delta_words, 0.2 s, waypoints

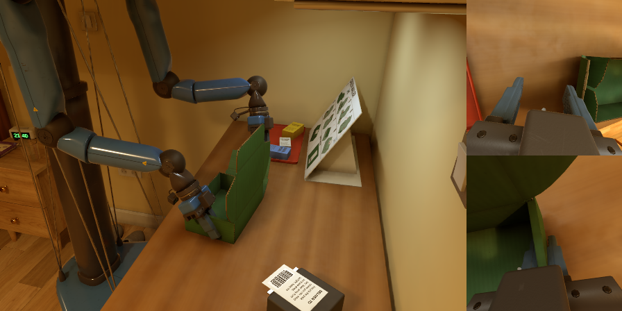R -46 655 792, 52 81 -26, -42 -1 -91, 14. L 100 586 1136, 9 91 -41, -47 -33 -82, 62. Base. Camera 679, 0 47 88, 100 0 0

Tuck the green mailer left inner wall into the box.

R right 2 down 10 near 4 tipnear 2 cw 1 tipright 2 close 7 L right 2 down 1 near 1 tipaway 0 B500500500
